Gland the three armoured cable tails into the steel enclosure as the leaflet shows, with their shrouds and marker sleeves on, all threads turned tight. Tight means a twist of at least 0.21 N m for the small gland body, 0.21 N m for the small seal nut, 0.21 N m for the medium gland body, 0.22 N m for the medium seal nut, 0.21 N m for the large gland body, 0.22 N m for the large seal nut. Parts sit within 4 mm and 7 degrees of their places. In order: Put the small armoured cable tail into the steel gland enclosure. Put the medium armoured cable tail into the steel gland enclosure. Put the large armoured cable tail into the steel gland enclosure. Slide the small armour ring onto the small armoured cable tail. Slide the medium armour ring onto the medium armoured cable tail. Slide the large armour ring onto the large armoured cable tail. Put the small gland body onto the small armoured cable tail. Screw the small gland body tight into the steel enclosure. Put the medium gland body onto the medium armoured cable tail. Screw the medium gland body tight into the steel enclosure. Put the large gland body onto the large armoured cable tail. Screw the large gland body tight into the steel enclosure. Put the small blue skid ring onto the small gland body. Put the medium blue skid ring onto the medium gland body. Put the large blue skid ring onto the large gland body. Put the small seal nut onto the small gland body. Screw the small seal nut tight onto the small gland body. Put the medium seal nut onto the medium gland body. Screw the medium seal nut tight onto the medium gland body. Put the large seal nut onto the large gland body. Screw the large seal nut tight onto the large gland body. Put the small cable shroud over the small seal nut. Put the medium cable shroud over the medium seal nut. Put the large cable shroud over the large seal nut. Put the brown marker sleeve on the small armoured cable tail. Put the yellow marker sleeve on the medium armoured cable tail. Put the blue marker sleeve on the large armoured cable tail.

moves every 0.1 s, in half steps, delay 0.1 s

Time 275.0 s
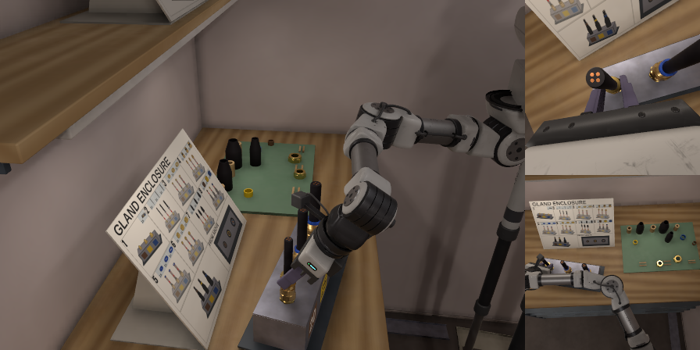C530 R509646408449582525545500589027e561603481

hold
R500504498500500500510
R500504498500500500505
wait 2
R498502498
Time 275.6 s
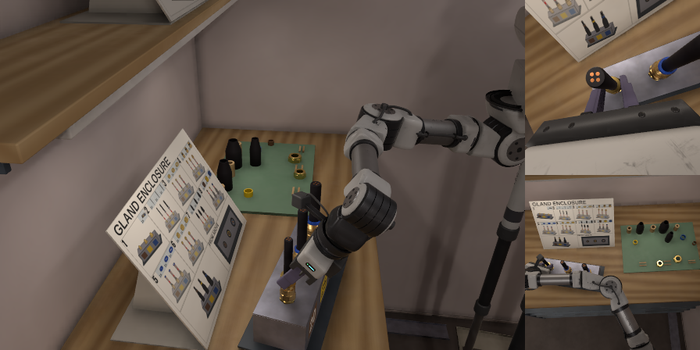C530 R509647408449582526546501589032e561603479

hold
hold
R502498500506498511500
R502496502510494523500
